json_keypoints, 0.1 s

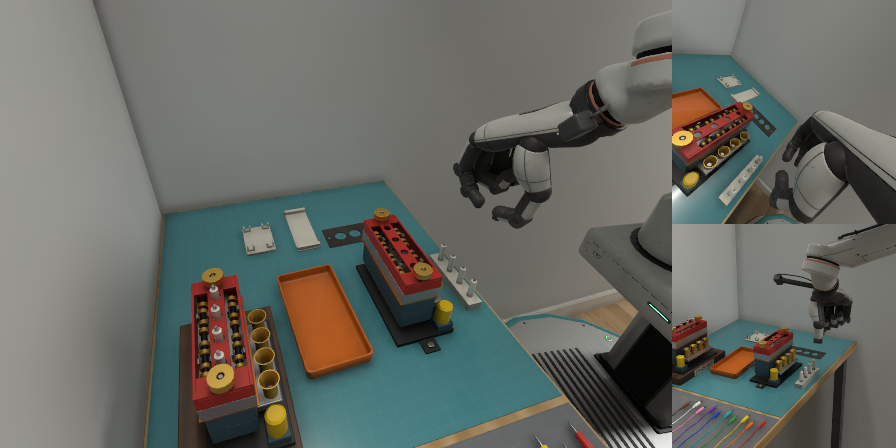R 536 31 134, 0 -2 -100, 36 -93 2, 7, tips 25 45 154, 25 86 156, 9 62 105, -14 57 94, -30 55 84. Base. Camera 845 469 462, -13 -80 -59, -99 16 1
{"arm": {"points": [535.1, 33.5, 253.8, 530.6, 43.9, 133.6, 540.5, 18.3, 134.1], "thumb": [24.6, 45.2, 154.2], "index": [25.2, 86.2, 156.2], "middle": [8.6, 61.8, 105.0], "ring": [-14.2, 57.1, 93.5], "little": [-30.3, 55.4, 84.0]}, "base": [0.0, 0.0, 0.000]}

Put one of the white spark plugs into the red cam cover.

{"arm": {"points": [531.0, 44.7, 245.2, 525.1, 53.1, 124.9, 542.1, 32.1, 125.7], "thumb": [24.6, 46.1, 155.2], "index": [25.4, 87.9, 156.9], "middle": [8.3, 61.9, 105.4], "ring": [-14.2, 56.9, 94.5], "little": [-30.3, 55.4, 85.0]}, "base": [0.1, 0.0, 0.000]}
